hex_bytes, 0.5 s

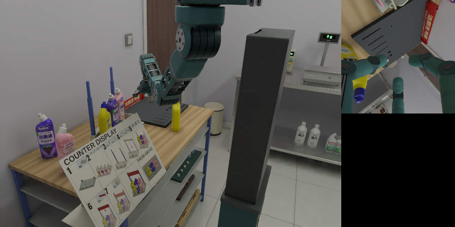R -109 477 1316, -9 69 72, -22 -72 66, 39, tips 0 -28 152, 24 14 153, -24 14 152. Base. Camera 718, 1 41 91, 100 -2 0

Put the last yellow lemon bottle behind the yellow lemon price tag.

29171884A9D661847BBAD800800800800800800800800800800800800
